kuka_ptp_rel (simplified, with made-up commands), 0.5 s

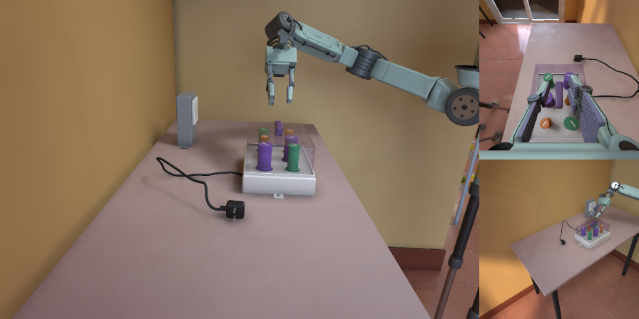R joints 32 102 -75 80 -42 78 -54, 733 262 224, -21 71 -68, 96 29 0, 34. Torso joints 580. Base. Camera 536 1189 395, 29 -89 -35, -95 -32 3

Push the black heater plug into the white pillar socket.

PTP_REL {A1 -0.25, A2 0.53, A3 0.45, A4 -0.68, A5 0.29, A6 0.62, A7 0.24}
